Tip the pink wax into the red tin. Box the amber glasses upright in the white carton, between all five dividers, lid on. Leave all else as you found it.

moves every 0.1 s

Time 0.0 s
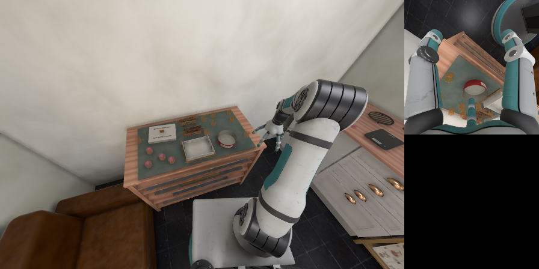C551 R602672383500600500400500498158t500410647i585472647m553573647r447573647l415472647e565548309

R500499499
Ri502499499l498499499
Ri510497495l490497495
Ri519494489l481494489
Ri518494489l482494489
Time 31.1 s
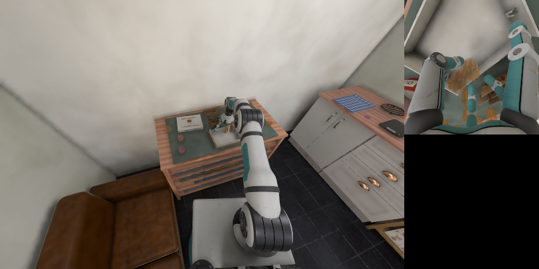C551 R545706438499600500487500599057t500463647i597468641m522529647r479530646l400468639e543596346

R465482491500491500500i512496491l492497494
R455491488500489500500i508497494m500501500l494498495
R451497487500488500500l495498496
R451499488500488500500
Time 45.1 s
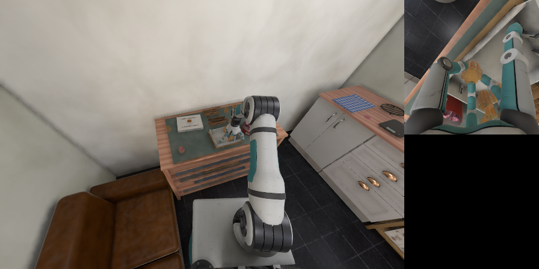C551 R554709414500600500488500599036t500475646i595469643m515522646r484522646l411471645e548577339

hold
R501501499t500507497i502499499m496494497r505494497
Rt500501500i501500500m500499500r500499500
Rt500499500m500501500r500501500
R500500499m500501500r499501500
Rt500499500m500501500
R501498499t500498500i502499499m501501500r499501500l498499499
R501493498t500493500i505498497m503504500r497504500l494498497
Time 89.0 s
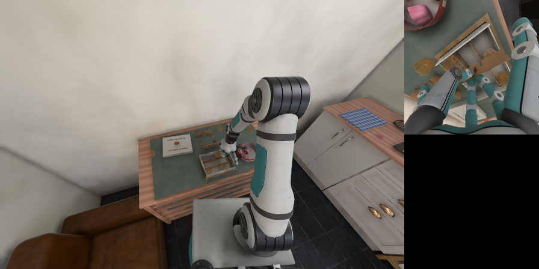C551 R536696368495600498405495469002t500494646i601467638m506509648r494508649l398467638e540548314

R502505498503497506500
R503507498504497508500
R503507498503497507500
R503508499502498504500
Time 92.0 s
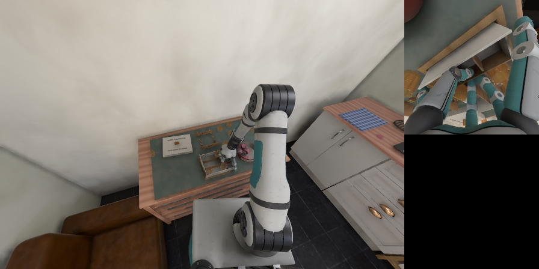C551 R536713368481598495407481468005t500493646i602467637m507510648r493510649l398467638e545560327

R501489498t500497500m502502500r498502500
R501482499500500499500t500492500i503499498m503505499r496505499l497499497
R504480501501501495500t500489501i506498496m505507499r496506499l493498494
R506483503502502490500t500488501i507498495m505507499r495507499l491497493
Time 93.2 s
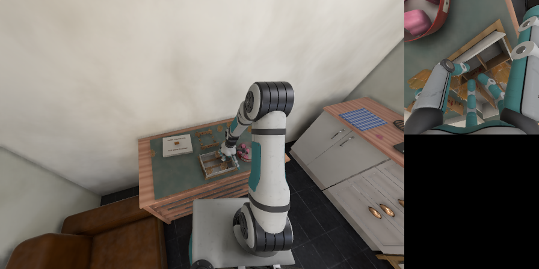C551 R539709371500600500405500470026t500479646i612463630m513517646r487517646l390464632e540556324

Rl496499496
hold
R501502499t500497501i502500498m500502501
R501496499r500502501l498499498
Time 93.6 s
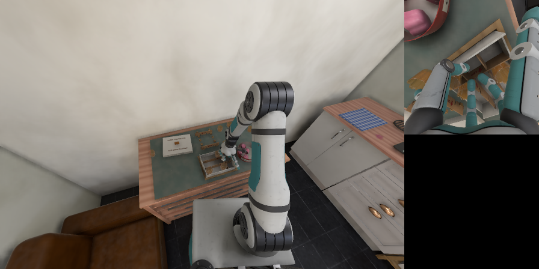C551 R539708371500600500405500470026t500479646i611464631m513517646r487517646l390464631e540555324

R501488500500501500500i503499497
R496478508500507500500t500498501
R489473518501515500500t500501500r500499500
R480481530501523500500m500499500r500499500
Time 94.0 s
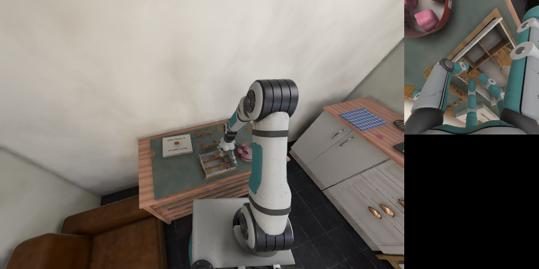C551 R535699377500600501401500486029t500477647i612464630m513518647r487518647l389464630e539552320

R475493540501530501500
R472500545501534501500
R472500545502534501500
R473499544502534502500
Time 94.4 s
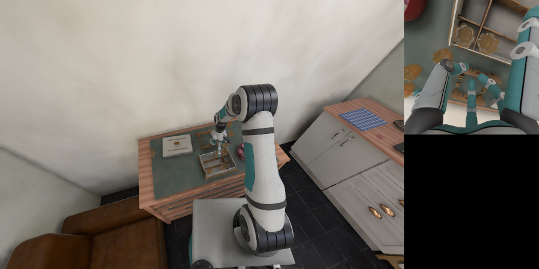C551 R523699396500600502407499536028t500478647i612464630m513518647r487518647l388464630e533559326

R473498543502534502500
R473499544502534502500
R473499544502534502500
R473499544501534503500
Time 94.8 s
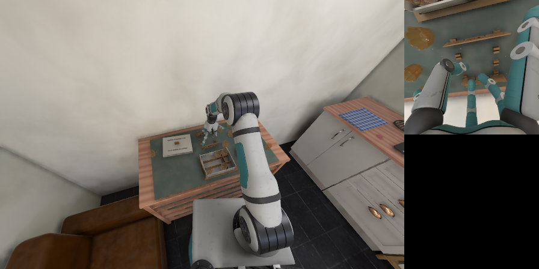C551 R512699414499600504432496574028t500478647i612464630m513517647r487518647l388464630e528571334

R473500543502533503500
R477508538502529502500
R482515529501523502500
R491517516501513502500
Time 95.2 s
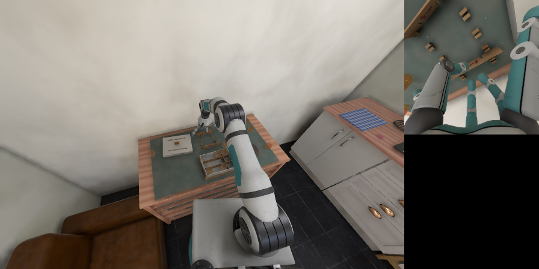C551 R502703431499600506470494595028t500478647i612464630m513517647r487518647l388464630e523588342

R498514506501505501500
R500507501
hold
hold
hold
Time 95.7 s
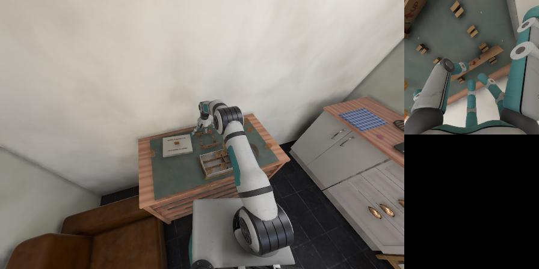C551 R501707433498600506475494597028t500478647i612464630m513517647r487518647l388464630e522592343

R501503498501500500500t500502500i501500499m499498500r501498500
R500508498t500505500m497496500r503496500
R500510498t500505500m497496500r503496500
R501509499t500505500m496496500r503496500
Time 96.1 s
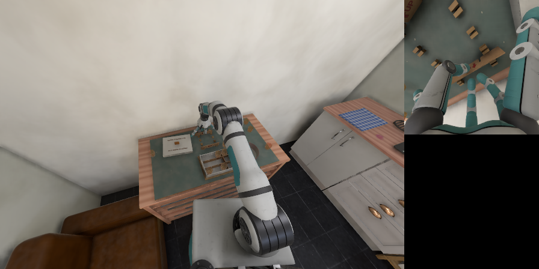C551 R500710433498600507475493597020t500482647i611464631m511515647r489515647l388464630e522594343

R501506499t500505500i502499498m496495500r503495500
R501503499t500505500r503496500
Rt500505500m497495500r504495500
R501500499t500505500m496495500r504495500
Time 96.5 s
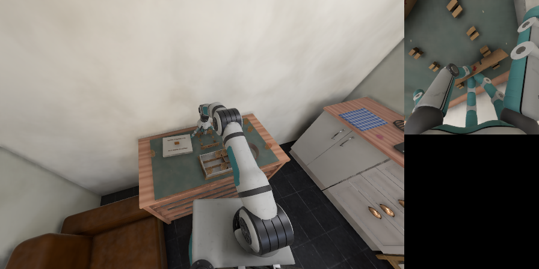C551 R500713433498600507475493597009t500488647i612464630m507510647r492510647l388464630e522596344

R501500499t500505499m496495499r504495499
R501500499t500506499m495494501r505494501
R501499499t500503500r505494501
R501498499t500504498i499500500m496495496r504496496l499500499
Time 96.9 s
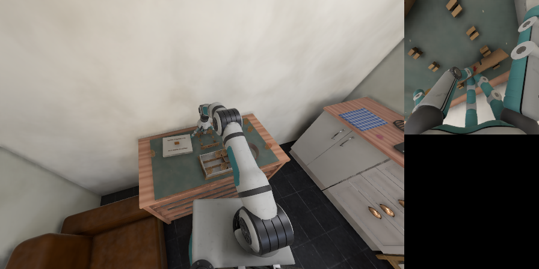C551 R500713433498600507475493597003t500492647i612464630m506507650r493508650l388464630e522596344

R501494498t500507495i497501503m493493492r506493492l502501502
R501489499t500510493i494502505m492492490r508492490l506502505
R501481499t500509494i494502505l507502506
R502475498500499500500t500507495i493502505m493491493l507502506
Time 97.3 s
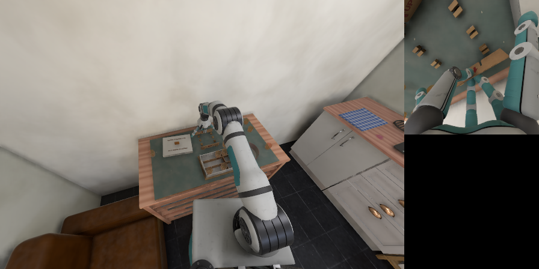C551 R500710433498600507475493597001t500493646i607465634m506507648r494507648l392465634e522593343

R503467493500495500500i494502505r507491493l506502505
R506463485500490500500i494502504
R511474470499481500500i494502504r507492494l503501502
R515490457499472499500
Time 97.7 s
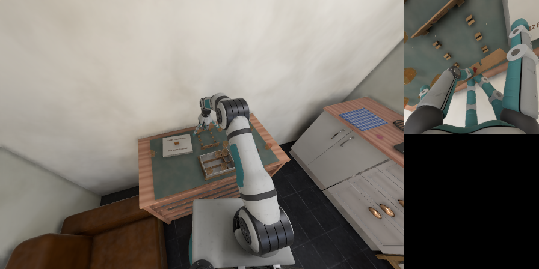C551 R503695426497600507459493591001t500493645i599468640m506507647r494507647l399467640e524578337

R518499452499468499500t500507496i496501502
R518500451499467499500
R517500451499467499500i496501502
R517500451499467499500i496501502
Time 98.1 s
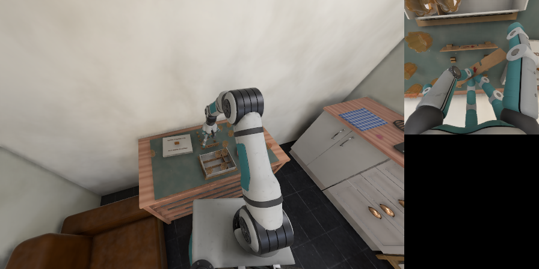C551 R510695405496600505420494560001t500493645i595469643m506507647r494507648l403468642e528563328

R518500451499466499500
R518500451499466500500i497501502l497499498
R517500451499467500500
R517500452499468500500
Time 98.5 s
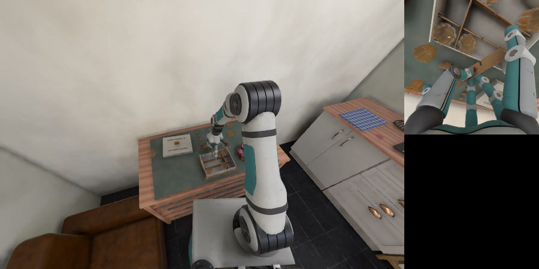C551 R517696383495600502401495513001t500493645i591470645m506507647r494507648l402468641e531553320

R516499455499470500500
R514500461499473500500i501500499
R510500472499480500500
R507500483499488500500
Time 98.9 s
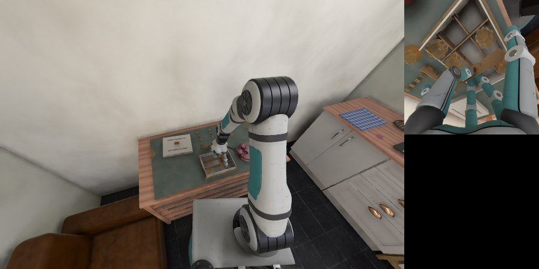C551 R522696368495600499403495476001t500493645i591470645m506507647r494507648l401468641e534547313

R504499491i499501500
R502499497500499500500
hold
hold
Ri504498497r507493494l498499498
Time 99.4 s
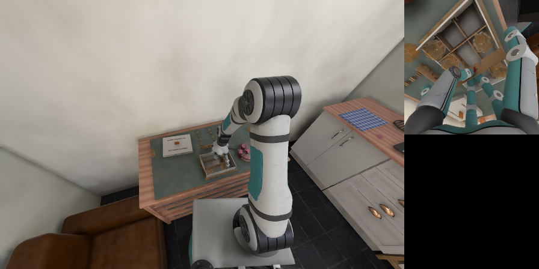C551 R523696365495600498405495469001t500493645i590471645m506507647r494507648l401468641e534547312

Ri506498497m495495496r504496497
Ri506498497
Ri506498497l498499498
Ri506498496r505494496l497499498
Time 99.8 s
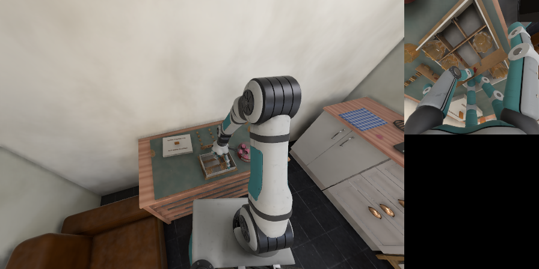C551 R523696365495600498405495469001t500494645i596469642m506508648r494508648l403468642e534547313

Rl497500498
Ri504498497m496495497r504495497l497500498
Rt500506497i505498497
hold
